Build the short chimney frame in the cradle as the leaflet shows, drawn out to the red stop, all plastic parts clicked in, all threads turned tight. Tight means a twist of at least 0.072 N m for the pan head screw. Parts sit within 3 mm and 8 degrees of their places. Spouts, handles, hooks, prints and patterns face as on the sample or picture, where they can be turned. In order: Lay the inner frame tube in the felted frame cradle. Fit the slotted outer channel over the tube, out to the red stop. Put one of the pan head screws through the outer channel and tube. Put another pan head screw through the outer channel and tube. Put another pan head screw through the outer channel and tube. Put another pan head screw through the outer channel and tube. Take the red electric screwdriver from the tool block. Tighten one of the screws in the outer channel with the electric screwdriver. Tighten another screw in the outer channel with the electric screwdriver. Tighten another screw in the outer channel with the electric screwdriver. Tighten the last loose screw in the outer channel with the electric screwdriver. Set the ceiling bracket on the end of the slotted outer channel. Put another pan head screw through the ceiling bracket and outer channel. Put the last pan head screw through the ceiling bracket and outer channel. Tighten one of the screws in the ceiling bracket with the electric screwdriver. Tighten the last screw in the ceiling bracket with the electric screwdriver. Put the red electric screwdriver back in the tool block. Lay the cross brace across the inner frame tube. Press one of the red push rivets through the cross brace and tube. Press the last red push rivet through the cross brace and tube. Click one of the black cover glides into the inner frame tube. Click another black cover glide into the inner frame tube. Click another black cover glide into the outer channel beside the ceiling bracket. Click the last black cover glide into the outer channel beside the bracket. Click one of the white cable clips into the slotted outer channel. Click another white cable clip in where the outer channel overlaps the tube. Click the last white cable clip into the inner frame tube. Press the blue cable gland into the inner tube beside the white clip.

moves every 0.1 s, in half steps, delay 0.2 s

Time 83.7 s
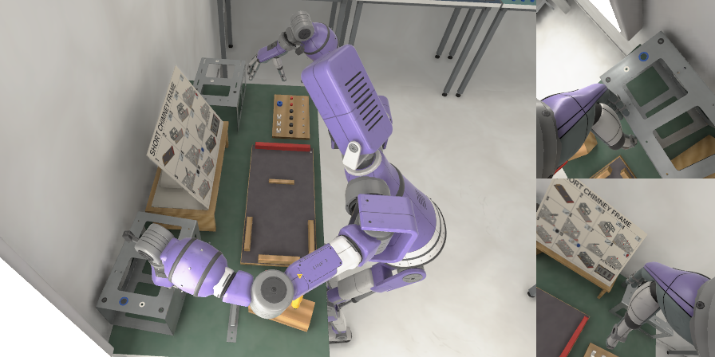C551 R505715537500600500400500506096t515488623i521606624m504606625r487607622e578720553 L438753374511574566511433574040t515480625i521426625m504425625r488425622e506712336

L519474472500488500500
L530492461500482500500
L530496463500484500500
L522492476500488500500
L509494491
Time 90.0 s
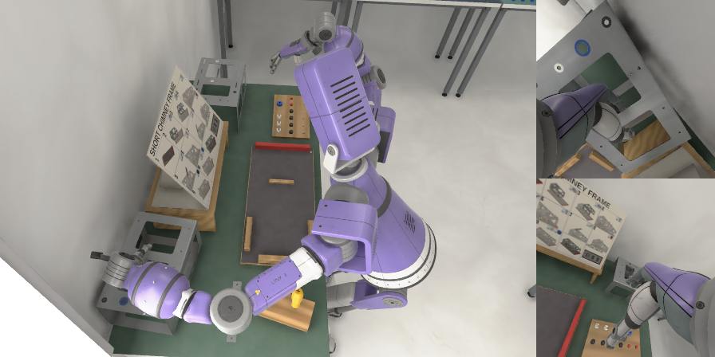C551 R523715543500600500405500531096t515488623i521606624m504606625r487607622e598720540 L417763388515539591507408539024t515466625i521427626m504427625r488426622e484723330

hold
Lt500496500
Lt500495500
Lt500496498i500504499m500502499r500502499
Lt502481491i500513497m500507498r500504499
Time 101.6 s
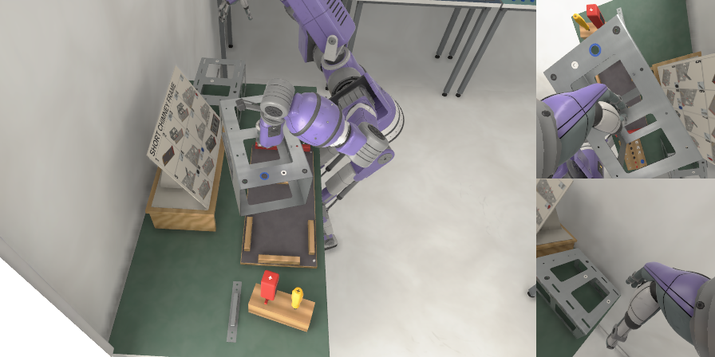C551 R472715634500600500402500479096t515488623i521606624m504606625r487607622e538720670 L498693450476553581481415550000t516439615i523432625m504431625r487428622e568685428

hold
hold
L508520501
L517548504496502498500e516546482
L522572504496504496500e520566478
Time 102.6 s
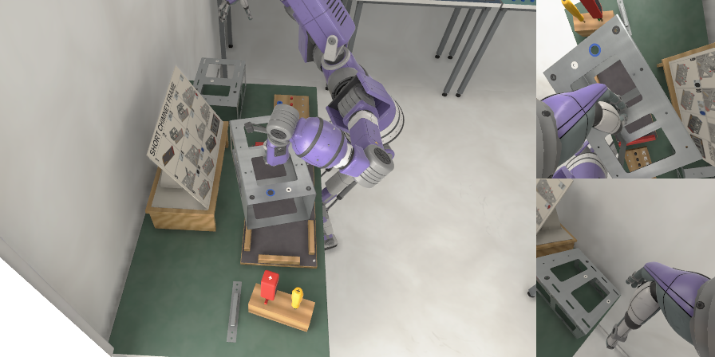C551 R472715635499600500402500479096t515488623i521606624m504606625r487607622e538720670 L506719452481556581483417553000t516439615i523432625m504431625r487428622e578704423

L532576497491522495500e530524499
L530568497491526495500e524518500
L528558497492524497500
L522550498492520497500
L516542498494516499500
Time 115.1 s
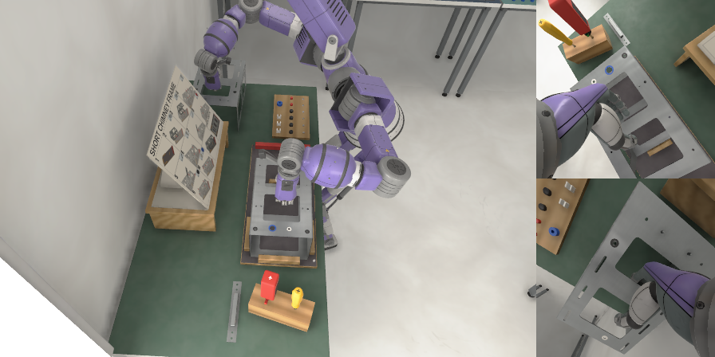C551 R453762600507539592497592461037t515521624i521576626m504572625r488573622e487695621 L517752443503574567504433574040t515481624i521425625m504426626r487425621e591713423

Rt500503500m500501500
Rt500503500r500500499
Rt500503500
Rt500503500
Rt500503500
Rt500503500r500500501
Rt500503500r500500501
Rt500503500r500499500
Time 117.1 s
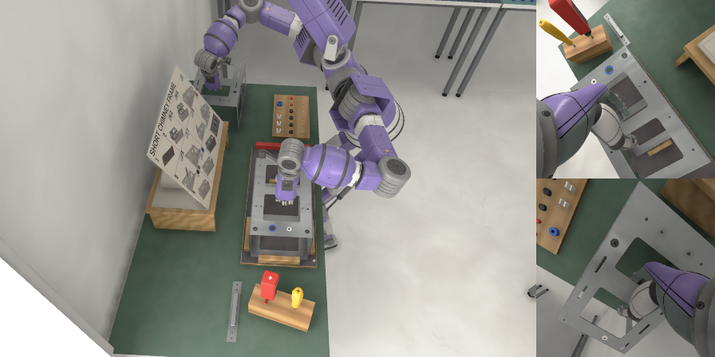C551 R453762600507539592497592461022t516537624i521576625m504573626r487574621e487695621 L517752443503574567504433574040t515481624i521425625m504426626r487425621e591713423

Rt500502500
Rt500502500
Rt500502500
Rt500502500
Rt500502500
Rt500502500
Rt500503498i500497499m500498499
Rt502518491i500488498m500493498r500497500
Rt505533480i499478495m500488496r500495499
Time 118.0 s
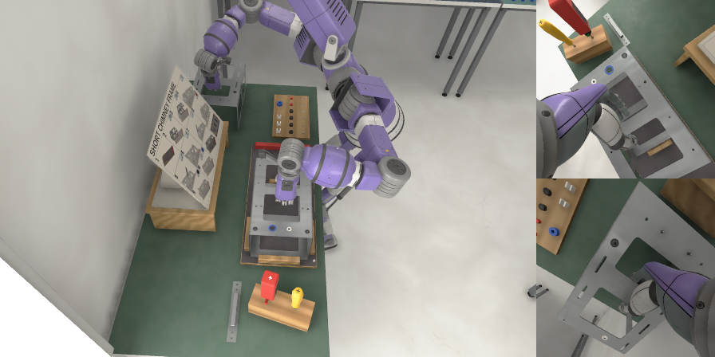C551 R453762600507539592497592461016t515543624i521576625m504572625r487574621e487695621 L517752443503574567504433574040t515481624i521425625m504426626r487425621e591713423

Rt507538472i499473492m501484495r501493499
Rt505524481m501486495r501493498
R500496500500500500500t504522483i499476492m501486495r501493499
Rt504522483
Rt504523483i500476491m500485494
Ri500476491r500493498
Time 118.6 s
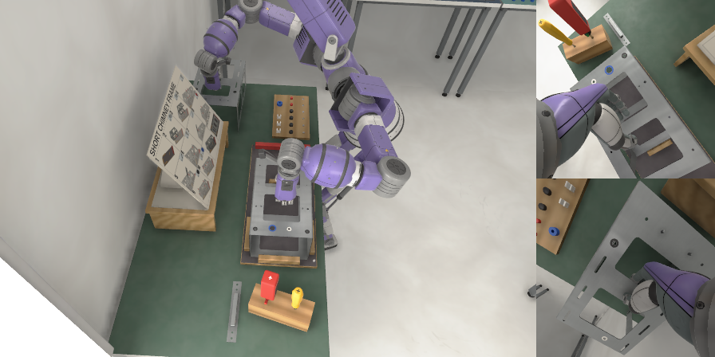C551 R453762600507539592497592461000t517560615i520568624m505568625r488570621e487695621 L517752443503574567504433574040t515481624i521425625m504426626r487425621e591713423

hold
hold
R500484498
R500472498
R500464498
R502460498
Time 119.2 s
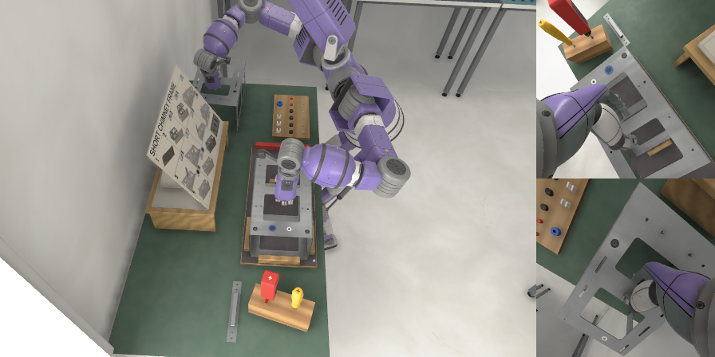C551 R453760600507539592497592462000t517561616i520569624m504568625r488568621e488694621 L517752443503574567504433574040t515481624i521425625m504426626r487425621e591713423

R502464498
R502476498
R502486498
hold
hold
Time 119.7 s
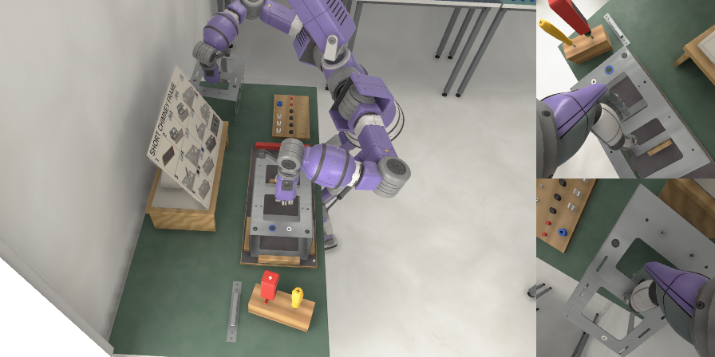C551 R453753600507539592497592462000t517561616i520569624m504568625r488568621e489691621 L517752443503574567504433574040t515481624i521425625m504426626r487425621e591713423

R500496498498500500500
hold
hold
hold
R519482494498508500500i500474490r500495499 L496478496494504501500
R539468488498520500500 L489454493488508501500
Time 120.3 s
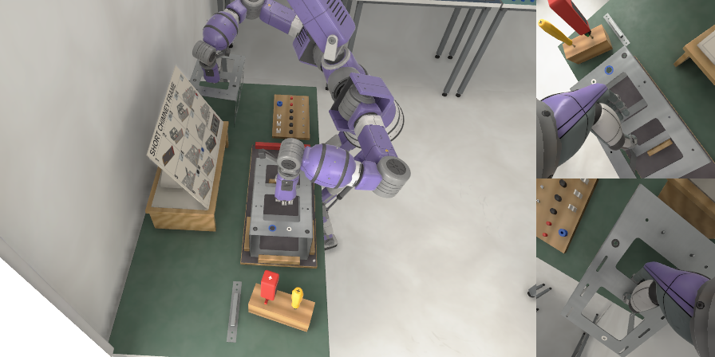C551 R453753600507539592497592461000t517561616i520569624m504568625r488568621e489691621 L517752443503574567504433574040t515481624i521425625m504426626r487425621e591713423

R555464484498528500500 L481446490482514502500
R564468481500534500500 L475452488478520502500
R570472479500538500500 L468450485474524505500
R570474479498538500500 L464446482472524505500
R566478481498538498500t503522483e510496521 L460438480473522507500e454468505
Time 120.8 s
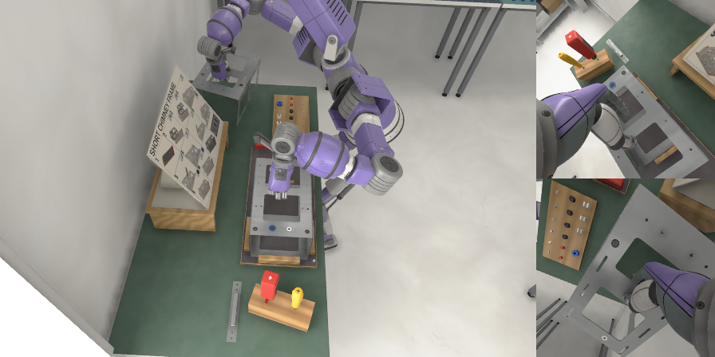C551 R469746596531539587487592463000t517561616i520569624m504568625r487568621e491686624 L511739440510585552517447583040t515481624i521425625m504426626r487425621e582708422

R560478482498540498500 L453430477473520509500e454462507
R551482483498538498500 L453426471473520509500
R543482484498538500500 L452422467473520511500
R535482484500538500500 L456428462473520511500
R531482485500540500500 L459432456471520513500
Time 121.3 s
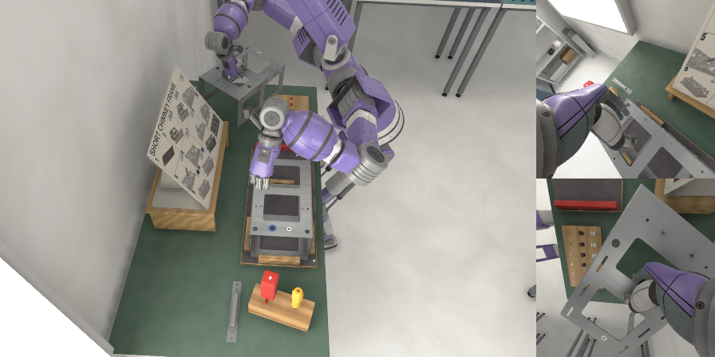C551 R485741590560540570476592468000t517560616i520569624m504568625r487568621e495685629 L499720431511596526538472588040t515481624i521425625m504426626r487425621e569699424

R526484483498538500500 L465440451473518515500
R522484484498538500500 L471448453475516515500
R517486486498536500500 L480464462481510512500
R515486486498536500500 L487476473489506507500
R513486487498538500500 L493488487494504505500
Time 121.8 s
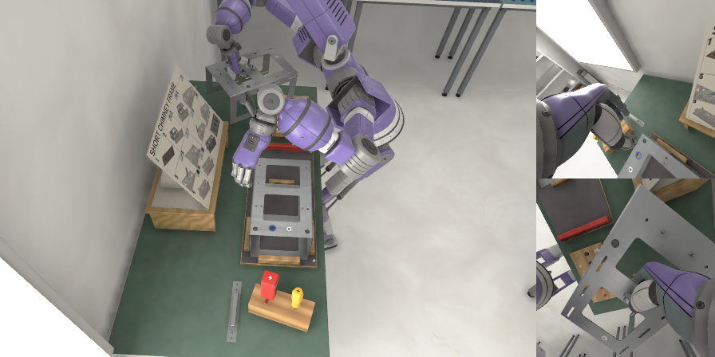C551 R493738585581539544467592478000t517560616i520569624m504568625r487568621e498684634 L489705419502600502553497585040t515481624i521425625m504426626r487425621e565695426

R511486489500538500500
R507488489500534500500
R505488489500530500500t503521484r501494499
R503488490500528502500e512504519
R503490492500524502500
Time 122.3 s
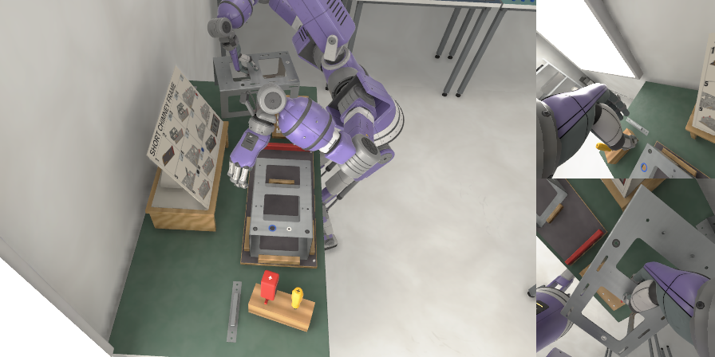C551 R496735581591538514463592489000t517560616i520569624m504568625r487567621e502683639 L488703417500600500555500584040t515481624i521425625m504426626r487425621e565694426

R503492494498520502500
R502492496500514502500
R502494498500510500500
R502494496500508500500
hold
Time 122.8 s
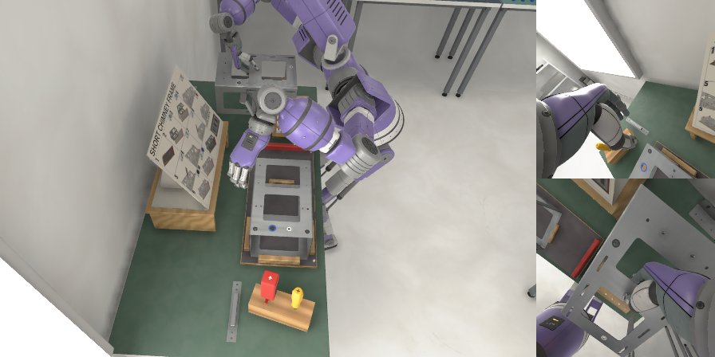C551 R497734579592539498461592496000t517560616i520569624m504567625r488567621e505684643 L488704417500600500555500584040t515481624i521425625m504426626r487425621e565694426

R500496500500502502500
hold
hold
Rt502521485r500494498
B498502499
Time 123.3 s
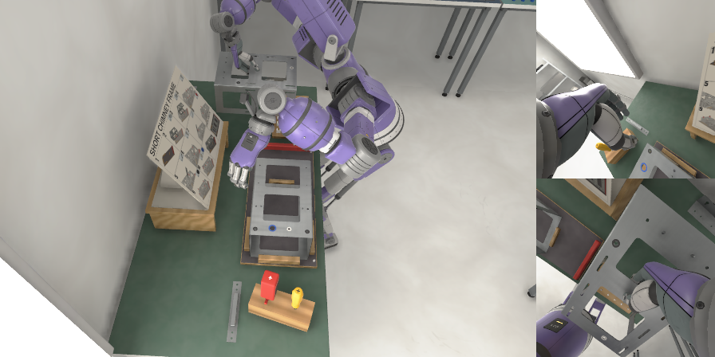C551 R497734579592539496461592496000t517560616i520569624m504567625r488567621e505684643 L488704417500600500555500584040t515481624i521425625m504426626r487425621e565694426

B494506497
B490511494
L506500497500500500500 B487515492
B483519490
B479522488
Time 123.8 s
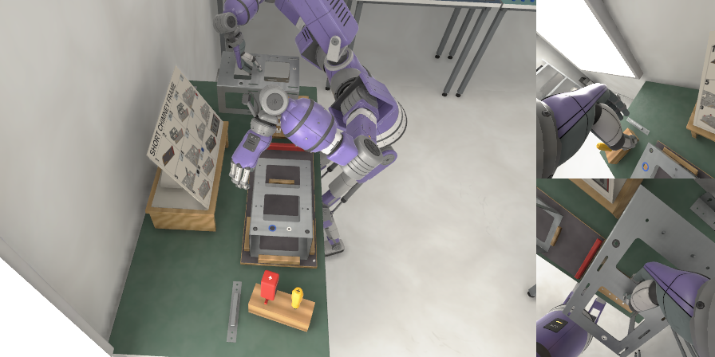C551 R503734576592539494461592497000t517560616i520569624m504567625r487567621e511684641 L491704415500600500556500583040t515481624i521425625m504426626r487425621e568694423

B476525486
B474529485
B471532483
B469534482
B468536481
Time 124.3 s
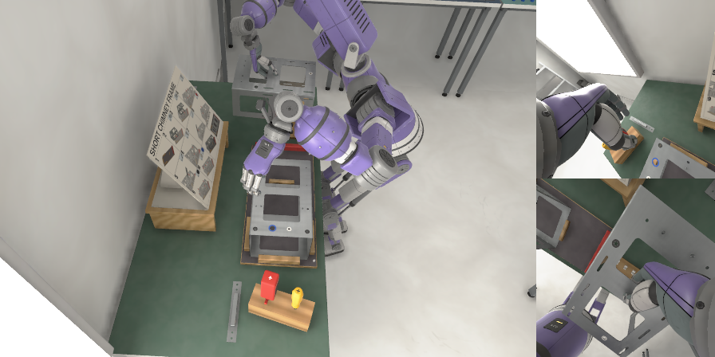C551 R520734570592539489461592499000t517560616i519569624m504567625r487567621e532684634 L499704409500600500560500580040t515481624i521425625m504426626r487425621e577694412

B467537480
B466537480
B466537480
R498496500 B466538480
Rt501520485 B466537480
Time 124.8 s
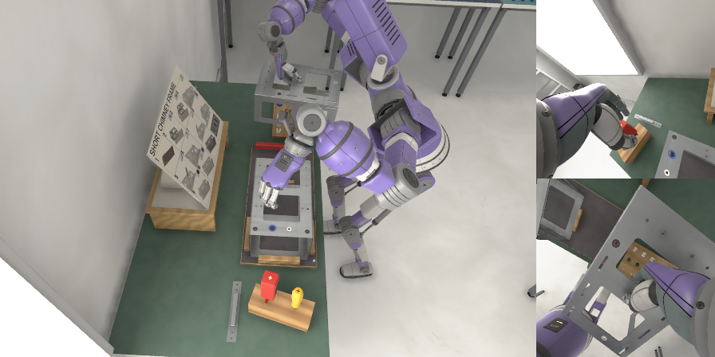C551 R544734558590539482461592502000t517560616i519569624m504567625r487567621e561684621 L511704399500600500566500575040t515481624i521425625m504426626r487425621e588694397

B467536481
B469534482
B471532483
B474529484
B476526486
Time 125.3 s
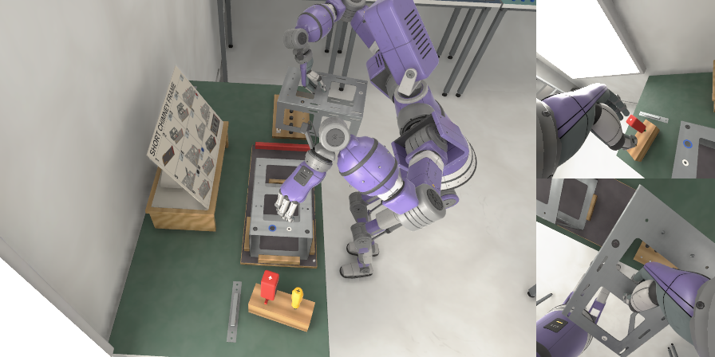C551 R565734545589539476461592505000t517560616i519569624m504567625r487567621e587684607 L521704389500600500571500570040t515481624i521425625m504426626r487425621e598694382

B479523488
B482519490
B486515492
B490511494
B494507496
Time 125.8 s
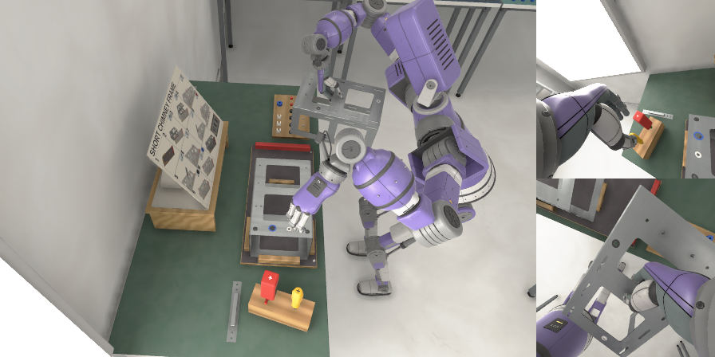C551 R578734537588539472461592507000t517560616i519569624m504567625r487567621e603684597 L527704383500600500575500567040t515481624i521425625m504426626r487425621e604694372

hold
hold
hold
hold
hold
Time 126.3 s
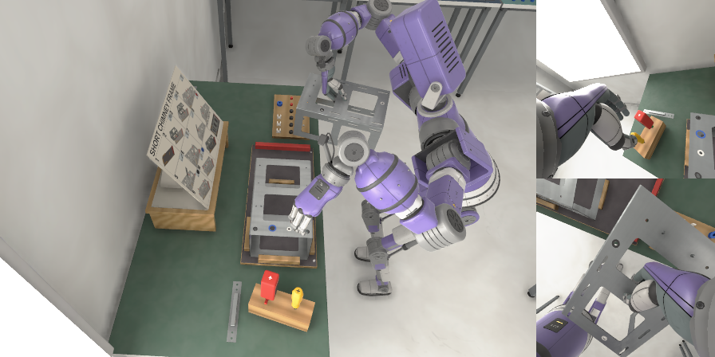C551 R580734536588539471462592507000t517560616i519569624m504567625r487567621e605684596 L528704382500600500575500566040t515481624i521425625m504426626r487425621e605694370

hold
hold
hold
R492480497500508502500
R483466492500518502500
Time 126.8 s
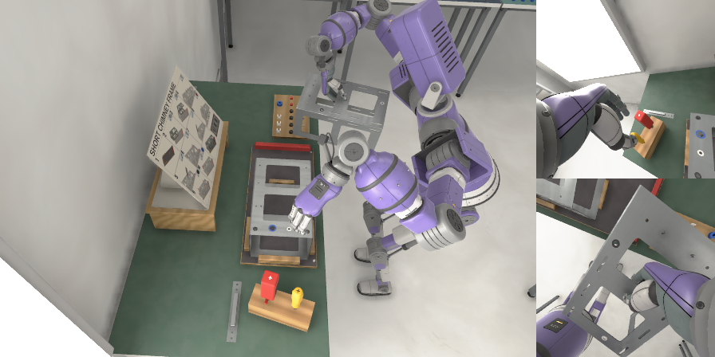C551 R580734536588539471462592507000t517560616i519569624m504567625r487567621e605684596 L528704382500600500575500566040t515481624i521425625m504426626r487425621e605694370

R476464486500526502500
R470470485498532500500
R466470485498534500500
R463470488498534502500
R461466490498534502500t500519485i501473489
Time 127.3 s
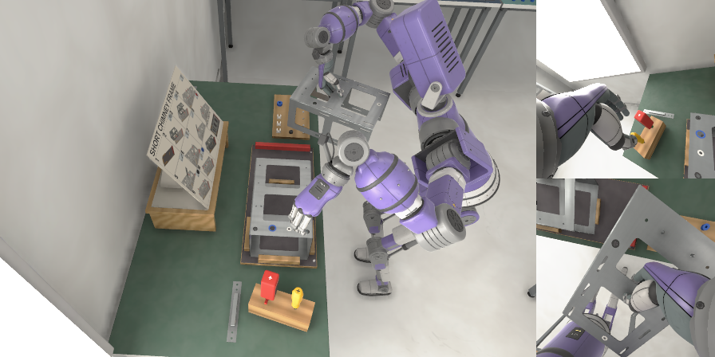C551 R572726531578538450464592515000t517560616i519569624m504567625r487567621e606682595 L528704382500600500575500566040t515481624i521425625m504426626r487425621e605694370

R459462494498534502500
R457458496500532502500
R458458500500528502500i499475490
R464462500498524502500
R468464501498522502500
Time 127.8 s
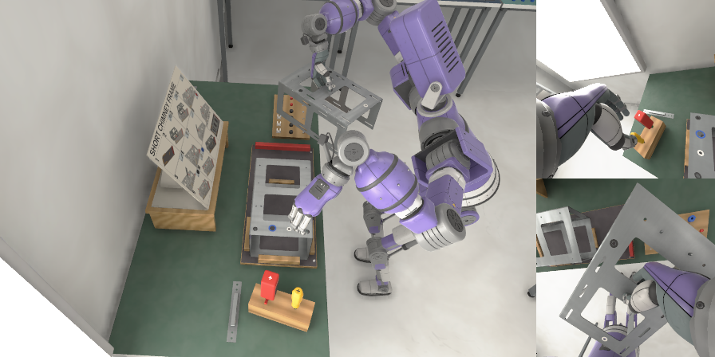C551 R560717529558538428469592524000t517560616i523568624m504567625r487568621e607678594 L528704382500600500575500566040t515481624i521425625m504426626r487425621e605694370

R472468503500518502500
R478474502500514502500t499520486i497476491
R482478500500510502500
R488484501500508500500
R494490501
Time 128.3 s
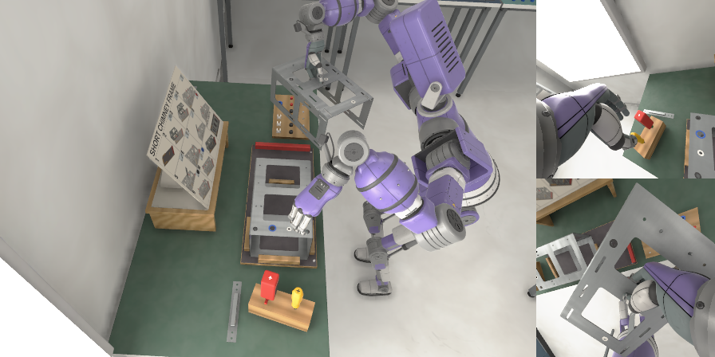C551 R553710529546538420472592527000t517560616i522569624m504567625r487567621e606676592 L528704382500600500575500566040t515481624i521425625m504426626r487425621e605694370

Ri499475490
hold
hold
B500501500
B500506500
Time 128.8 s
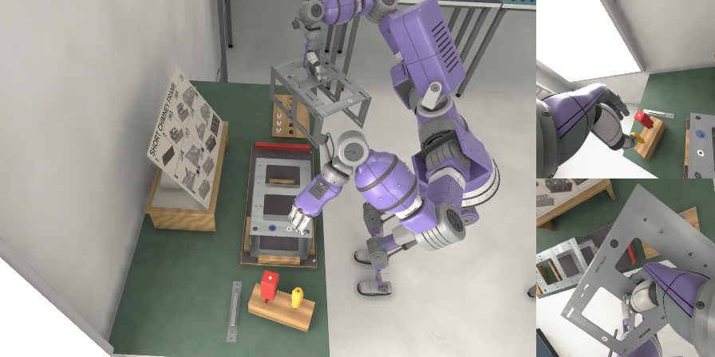C551 R552709529545537419473592527000t517560616i522569624m504567625r487567621e606675592 L528704382500600500575500566040t515481624i521425625m504426626r487425621e605694370

B500512501
B500519501
B500525501
B501528501
B501531501
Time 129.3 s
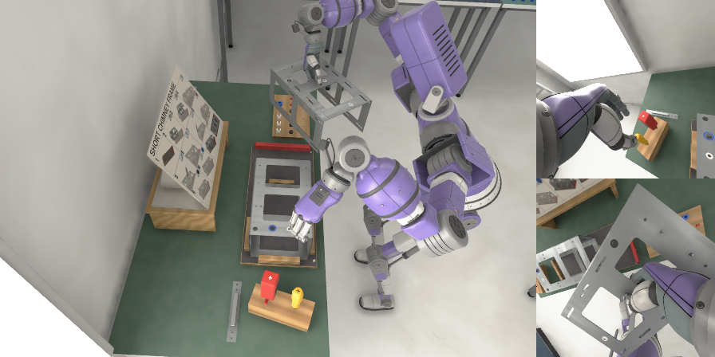C551 R551709521545537419473592527000t517560616i522569624m504567625r487567621e606675584 L528704374500600500575500566040t515481624i521425625m504426626r487425621e604694362

B500533501
B500534501
B500534501
B500531501
B500527501
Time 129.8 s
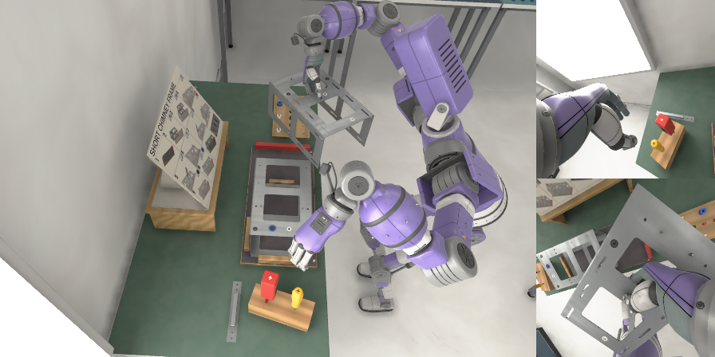C551 R550709502545537419473592527000t517560616i522569624m504567625r487567621e604675566 L527704355500600500575500567040t515481624i521425625m504426626r487425621e604694344

B500523501
B500518501
B500512501
B500506501
hold
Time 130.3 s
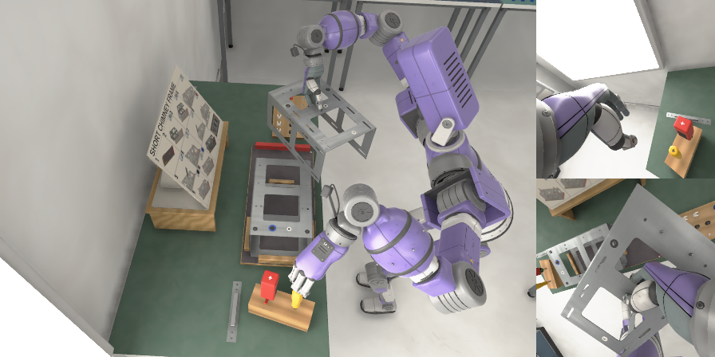C551 R549709490546537419473592527000t517560616i522569624m504567625r487567621e603675554 L527704343500600500574500567040t515481624i521425625m504426626r487425621e604694332

hold
hold
hold
hold
Rt500519487i498474490
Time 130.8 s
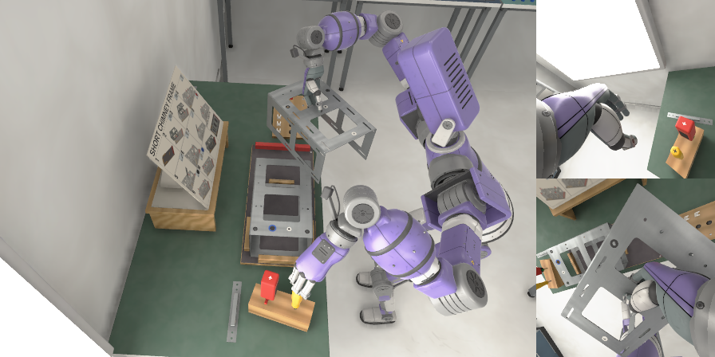C551 R549709490546537419473592527000t517560616i522569624m504567625r487567621e603675553 L527704343500600500574500567040t515481624i521425625m504426626r487425621e604694332

hold
hold
R486498497500510502500
R467502493500518502500e492508499
R453506491500526502500e484514498
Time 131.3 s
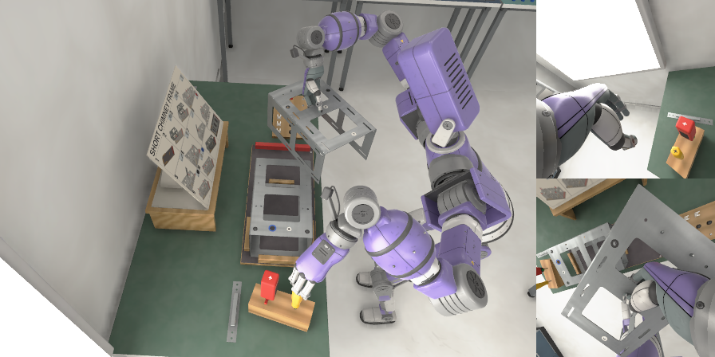C551 R548709490543537418473592527000t517560617i521569624m504567625r487567621e603675553 L527704343500600500574500567040t515481624i521425625m504426626r487425621e604694332

R443510490500532502500e483512496
R439512490498536502500e481514496
R441510490498534502500e483510494
R449506491500532502500
R459502492500528504500
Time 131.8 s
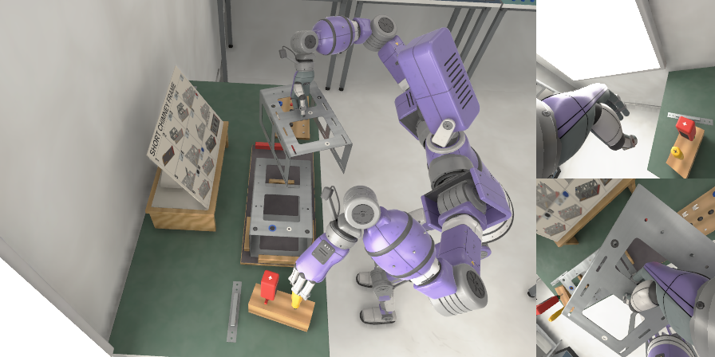C551 R531713487517536408481593533000t517560617i521569624m504567625r487567621e597679552 L527704343500600500574500567040t515481624i521425625m504426626r487425621e604694332

R469504495500526502500
R476504496500522502500
R479506496502518502500
R483508496502514500500
R490510497502510500500
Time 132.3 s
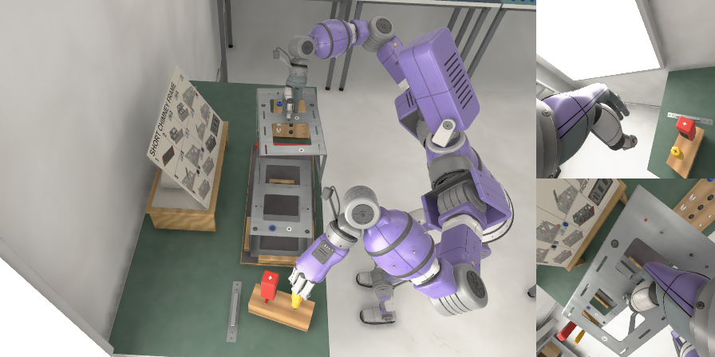C551 R521715485496536407487592536000t517560617i521569624m504567625r487567621e596678551 L527704343500600500574500567040t515481624i521425625m504426626r487425621e604694332

R494512499
R498506500500502500500
hold
R502496502
hold
